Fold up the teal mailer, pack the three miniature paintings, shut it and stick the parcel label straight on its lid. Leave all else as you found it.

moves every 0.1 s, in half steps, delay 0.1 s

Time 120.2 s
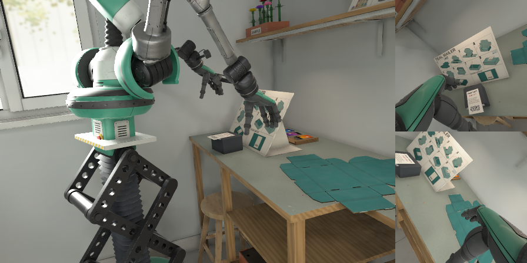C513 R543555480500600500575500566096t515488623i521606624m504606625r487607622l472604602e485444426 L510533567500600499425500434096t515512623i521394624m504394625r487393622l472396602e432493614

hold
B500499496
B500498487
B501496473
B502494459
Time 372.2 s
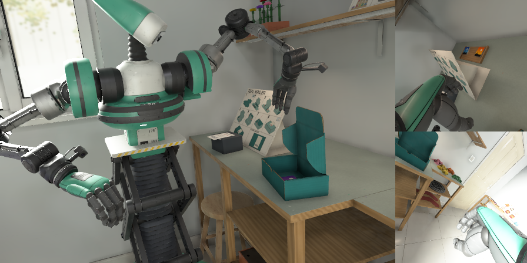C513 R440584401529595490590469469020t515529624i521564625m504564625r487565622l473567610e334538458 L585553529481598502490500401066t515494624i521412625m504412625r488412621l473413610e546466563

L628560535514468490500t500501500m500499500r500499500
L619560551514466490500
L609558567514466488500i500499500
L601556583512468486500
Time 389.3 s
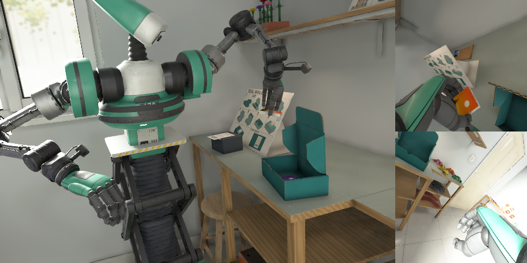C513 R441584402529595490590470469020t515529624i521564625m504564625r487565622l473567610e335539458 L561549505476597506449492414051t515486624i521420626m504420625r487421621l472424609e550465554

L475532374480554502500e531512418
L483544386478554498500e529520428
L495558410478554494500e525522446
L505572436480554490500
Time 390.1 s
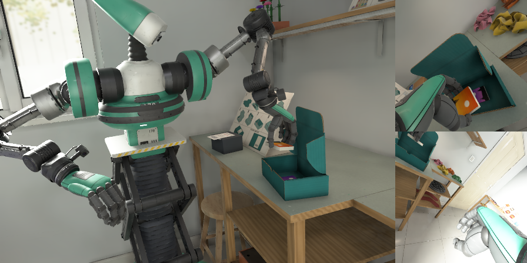C513 R441584402529595490590469469020t515529624i521564625m504564625r487565622l473567610e335539458 L561573474488599501404488474051t515486624i521420626m504420625r487421621l472424609e559472533

L526548506502530480500
L510520502
hold
L500500502
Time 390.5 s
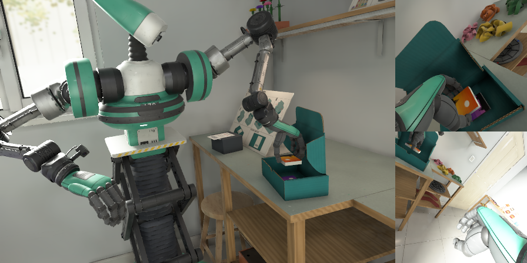C513 R441584401529595490590470469020t515529624i521564625m504564625r487565622l473567610e335539458 L566582475499600504400499491051t515486624i521420626m504420625r487421621l472424609e559474529

Lt501482498r500501501
L502514500
L504544500
L506566502t501482497r500503500e512534458
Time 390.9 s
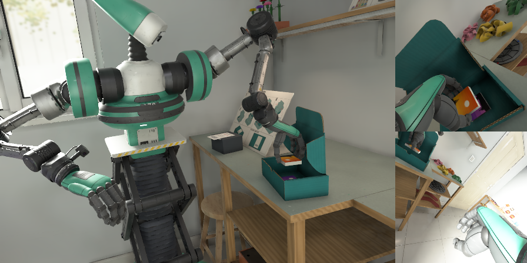C513 R441583402529595490590469469020t515529624i521564625m504564625r487565622l473567610e335539458 L566583475499600503400500491051t515486624i521420626m504420625r487421622l472424609e560476527

L506570502
L504556500
L502540500e510530482
L500522500e508522494
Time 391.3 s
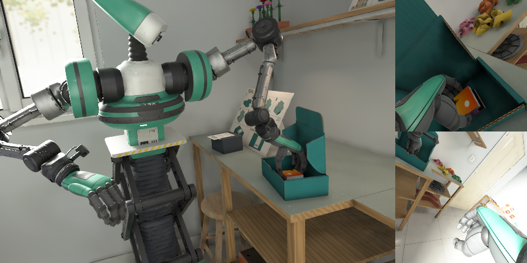C513 R441584401529595490590470469020t515529624i521564625m504564625r487565622l473567610e335539458 L567596475499600504400499490051t515486624i521420626m504420625r487421622l472424609e563483520

L500510500e506514502
Le504508504
hold
hold
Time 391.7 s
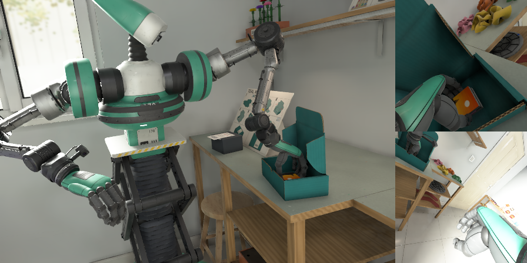C513 R441584402529595490590469469020t515529624i521564625m504564625r487565622l473567610e335538458 L567598475499600503400500490051t515486624i521420626m504420625r487421622l472424609e564484520

Lt500485498i500508499m500505499
Lt500494500i500503500m500502500r500501500
Lt500501500i500499500m500499500r500499500
Lt500501500l500498500
Lt500501500i500498500m500498500r500498500l500497500
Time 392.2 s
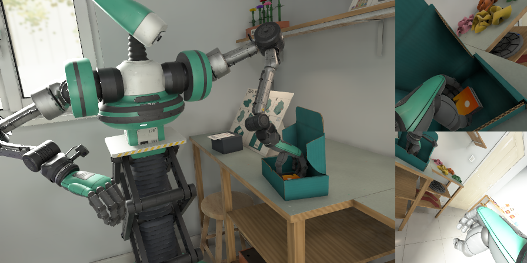C513 R441584402529595490590469469020t515529624i521564625m504564625r487565622l473567610e335539458 L567598475499600503400500490055t515488625i521418626m504419625r487420622l472423609e564484520

Lt500502500i500498500m500497500r500497500l500497500
Lt500505500i500495500m500495500r500494500l500494500
Lt500504500i500497500m500497500l500491500
Lt500502500
Lr501499499
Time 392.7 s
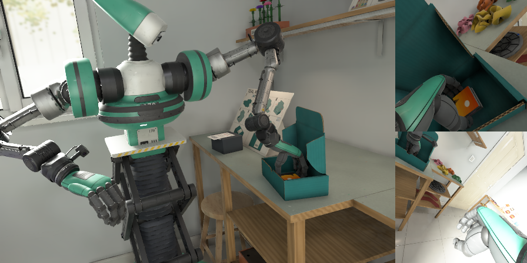C513 R441584402529595490590469469020t515529624i521564625m504564625r487565622l473567610e335539458 L567599475499600503400500490063t515492625i521414626m504415625r487414622l472414609e564485520

L500496500
L500484500
L498464500
L496436500
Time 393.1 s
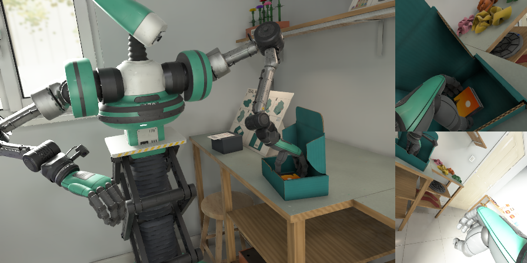C513 R441584402529595490590470469020t515529624i521564625m504564625r487565622l473567610e335539458 L567595475499600503400499490063t515492625i521414626m504415625r488414621l472412609e563483522

L494418502e484454544
L494436502e486464534
hold
L500498500502500500500
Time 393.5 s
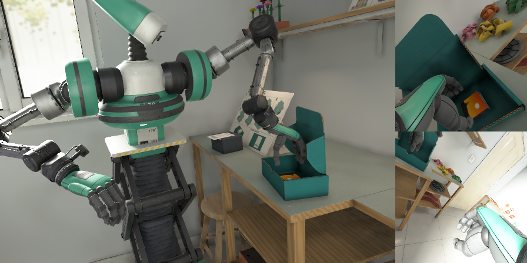C513 R441584402529595490590469469020t515529624i521564625m504564625r487565622l473567610e335539458 L566584475499600503400500491063t515492625i521414626m504415625r488414621l472412609e561476529

hold
hold
hold
L480458496496482512500
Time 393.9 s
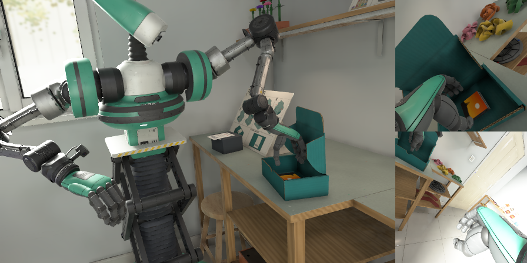C513 R441584402529595490590470469020t515529624i521564625m504564625r487565622l473567610e335539458 L566584475499600504400500491063t515492625i521414626m504415625r488414621l472412609e561476529

L462418492494462524500
L456394494498450528500
L462396506508446524500
L474404526514444518500
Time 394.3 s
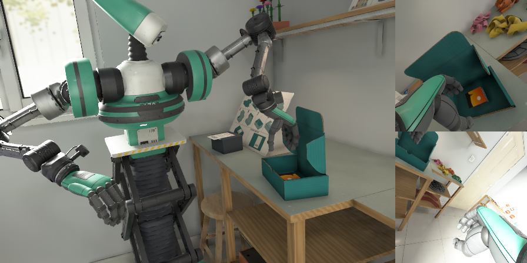C513 R441583402529595490590469469020t515529624i521564625m504564625r487565622l473567610e335539458 L559569474485599499407486466063t515492625i521414626m504415625r488414621l472412609e560474536

L485414550518444512500
L501432582520444510500
L511446610522444508500e475486574
L521462630520442506500e457472582
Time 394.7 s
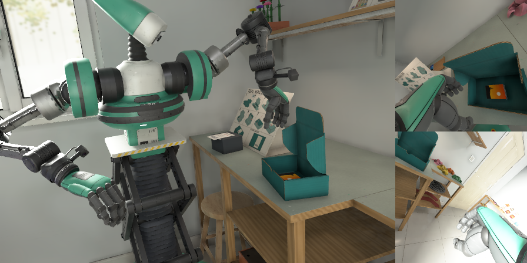C513 R441584401529595490590469469020t515529624i521564625m504564625r487565622l473567610e335539458 L557552489476597503432485429063t515492625i521414626m504415625r488414621l472412609e556471548

L528472638518442500500e443464581
L539482638516442494500e439466575
L551490633516444492500
L575502615512450490500
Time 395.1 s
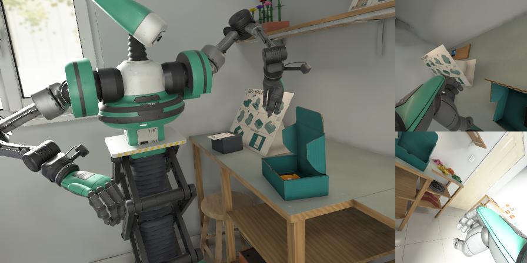C513 R441584402529595490590469469020t515529624i521564625m504564625r487565622l473567610e335539458 L563548513476597503460493409063t515492625i521414626m504415625r488414621l472412609e547465561

L599516593508456488500
L619532565506462488500
L628546545508468490500
L630556535512468490500
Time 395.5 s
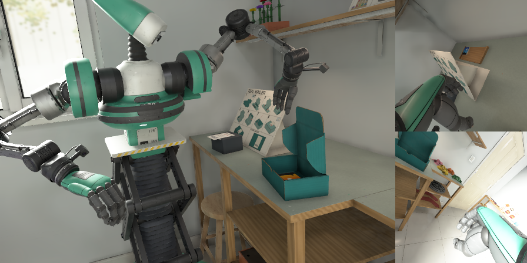C513 R441583402529595490590469469020t515529624i521564625m504564625r487565622l473567610e335539458 L586553530481598501490500400063t515492625i521414626m504415625r488414621l472412609e547466563

L626560537514466490500
L617560553514466490500
L609558571514466488500
L603556587512468486500
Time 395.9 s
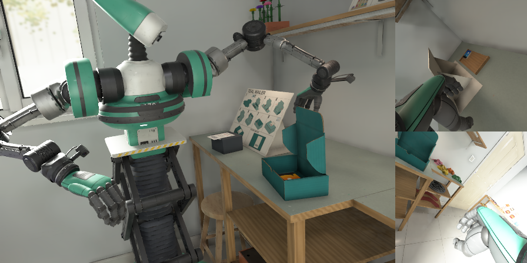C513 R441584401529595490590469469020t515529624i521564625m504564625r487565622l473567610e335539458 L610565540485599507514509401063t515492625i521414626m504415625r488414621l472412609e559481556

L595552597508474484500
L569548609500482482500
L539544618496488482500
L511542630492498484500
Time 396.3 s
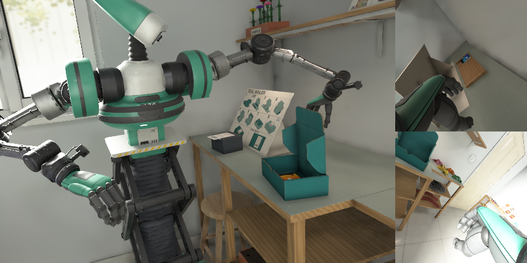C513 R441584402529595490590470469020t515529624i521564625m504564625r487565622l473567610e335539458 L624575561494600506529508405063t515492625i521414626m504415625r488414621l472412609e563491558

L492540640490506488500
L480532644490506492500
L474526642494504496500
L470520642
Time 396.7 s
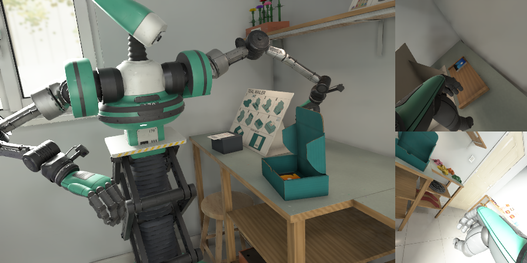C513 R441584402529595490590469469020t515529624i521564625m504564625r487565622l473567610e335539458 L622582588500600500526500403063t515492625i521414626m504415625r488414621l472412609e558485564

L466516640500500500500
L469512630502496500500
L475512620502494500500
L479514608502494500500
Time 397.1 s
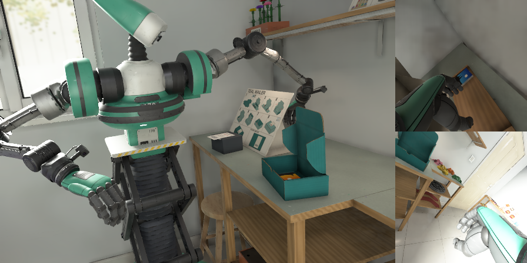C513 R441584402529595490590469469020t515529624i521564625m504564625r487565622l473567610e335539458 L616585614500600499528499404063t515492625i521414626m504415625r488414621l472412609e556487569

L481516600500492500500
L481516598500492500500
L483516590502492500500
L491510558
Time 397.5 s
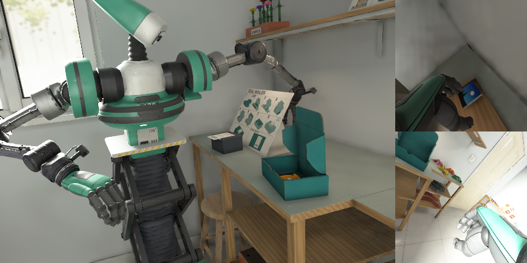C513 R441584402529595490590469469020t515529624i521564625m504564625r487565622l473567610e335539458 L612589634500600499532499405063t515492625i521414626m504415625r488414621l472412609e557497572

L498504522
L500498504
hold
hold
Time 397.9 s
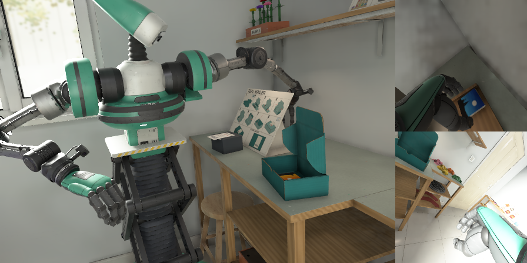C513 R441584402529595490590469469020t515529624i521564625m504564625r487565622l473567610e335539458 L612589637500600500533500406063t515492625i521414626m504415625r488414621l472412609e558499572

L500520502500502500500
L502538502
L504542500500502500500
L504528500500502500500
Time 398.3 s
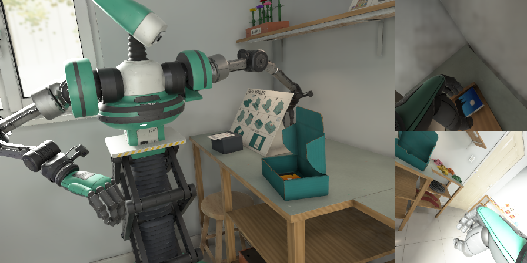C513 R441584402529595490590469469020t515529624i521564625m504564625r487565622l473567610e335539458 L612595637500600500532500405063t515492625i521414626m504415625r488414621l472412609e559504571

L500518500
L500512500
hold
hold
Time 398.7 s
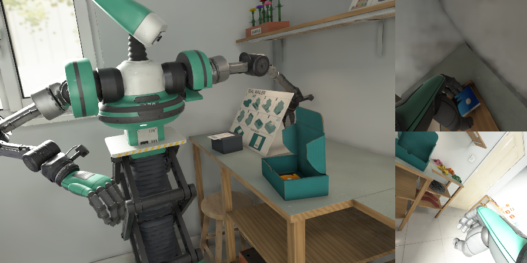C513 R441584402529595490590469469020t515529624i521564625m504564625r487565622l473567610e335539458 L612597637500600500531500405062t515492625i521415626m504415625r488414621l472412609e559507571

hold
L502502496
L502502490
L504502486
L504500486m501501500
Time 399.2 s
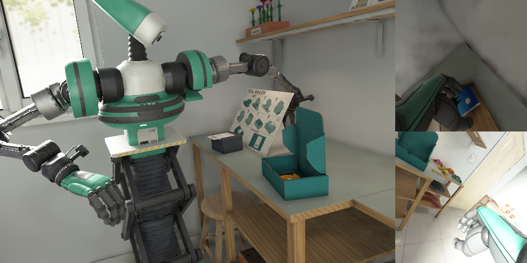C513 R441584402529595490590469469020t515529624i521564625m504564625r487565622l473567610e335539458 L613597637500600500531500405063t515492625i521414626m504414625r488414621l472412609e559506571

L504500486
L504500486i501501500
L502500496
L498500504i500502500
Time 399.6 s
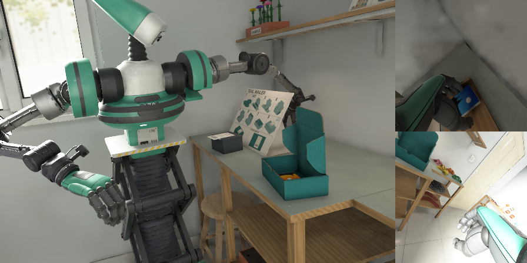C513 R441584402529595490590469469020t515529624i521564625m504564625r487565622l473567610e335539458 L614597634500600500531500405063t515492625i521414625m505414625r488414621l472412609e559505570

hold
Lm499500500
hold
hold
L498500508500496500500
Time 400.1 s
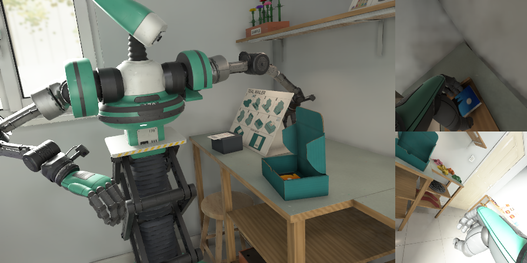C513 R441584402529595490590469469020t515529624i521564625m504564625r487565622l473567610e335539458 L613597634500600500531500405062t515492625i521415625m504415625r488414621l472412609e559505571

L498502512500492500500
L498506508i500499500
L500512502
L500514500
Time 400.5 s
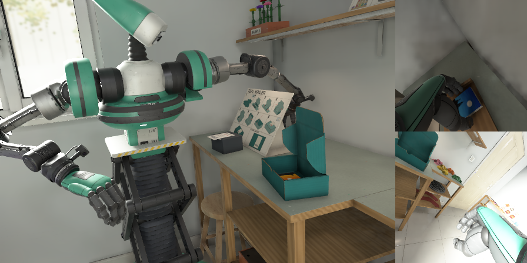C513 R441584402529595490590469469020t515529624i521564625m504564625r487565622l473567610e335539458 L613598636500600500535500406062t515492625i521415625m504415625r488414621l472412609e560508570

L502514498
hold
L500508500m501498500
hold
